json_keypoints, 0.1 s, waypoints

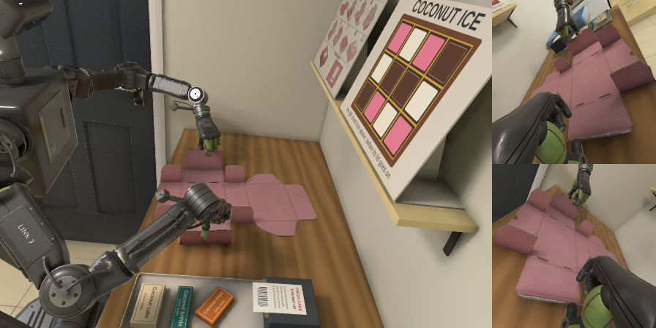R 498 -147 68, 4 8 -100, 34 94 9, 24, tips 16 21 105, 16 76 108, 7 44 75, -10 40 66, -21 39 59. L 496 265 69, 4 -8 -100, -33 94 -9, 23, tips 16 -21 105, 16 -76 107, 6 -43 74, -10 -40 66, -21 -39 60. Base. Camera 445 -849 706, 16 84 -51, 99 -13 10
{"right": {"points": [492.8, -156.6, 187.8, 490.2, -167.1, 66.3, 504.9, -126.1, 70.3], "thumb": [15.9, 21.3, 104.6], "index": [16.1, 76.1, 107.7], "middle": [6.6, 43.9, 74.5], "ring": [-9.8, 40.1, 65.8], "little": [-20.9, 39.4, 59.5]}, "left": {"points": [491.1, 274.2, 188.4, 489.1, 285.4, 67.0, 503.6, 244.6, 70.7], "thumb": [16.2, -21.2, 104.7], "index": [16.4, -75.9, 107.2], "middle": [6.2, -43.4, 74.1], "ring": [-9.8, -40.4, 66.1], "little": [-21.2, -39.1, 60.0]}, "base": [0.0, 0.0, 0.000]}

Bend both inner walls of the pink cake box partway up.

{"right": {"points": [494.3, -111.1, 175.4, 490.3, -121.0, 53.9, 504.9, -80.9, 57.8], "thumb": [19.5, 20.6, 104.5], "index": [15.9, 76.3, 107.2], "middle": [6.1, 43.9, 74.6], "ring": [-9.9, 40.1, 64.9], "little": [-21.4, 39.5, 59.5]}, "left": {"points": [492.3, 230.0, 175.5, 489.1, 240.4, 54.0, 503.6, 199.7, 57.9], "thumb": [18.6, -20.6, 104.1], "index": [16.4, -76.0, 107.2], "middle": [6.6, -43.4, 74.3], "ring": [-9.9, -40.0, 66.3], "little": [-21.4, -39.1, 59.9]}, "base": [-0.2, -0.2, 0.000]}
